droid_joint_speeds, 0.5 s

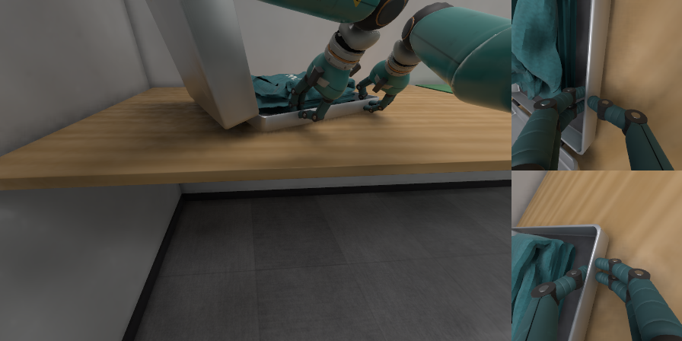R joints 79 9 29 49 -11 -60 127, 809 -248 30, 69 -4 -72, -51 -74 -44, 5, tips 0 -17 144, 12 5 145, -12 5 145. L joints 105 10 -77 51 -129 85 -75, 650 -39 31, 47 28 -84, -65 -54 -54, 0, tips 0 -4 139, 12 -19 148, -12 -19 148. Torso joints 420. Base. Head 8 34. Camera 189 13 170, 82 12 -56, 14 -99 0

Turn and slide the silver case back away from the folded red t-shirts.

[0.00, 0.00, 0.00, 0.00, 0.00, 0.00, 0.00, 1.00, 0.000, 0.000, 0.000, 0.000, 0.000, 0.000, 0.000, 0.000, 0.000, 0.00, 0.00, 0.00, 0.00, 0.00, 0.00, 0.00, 1.00, 0.000, 0.000, 0.000, 0.000, 0.000, 0.000, 0.000, 0.000, 0.000, 0.000, 0.000, -0.001, 0.001, 0.00, 0.00]
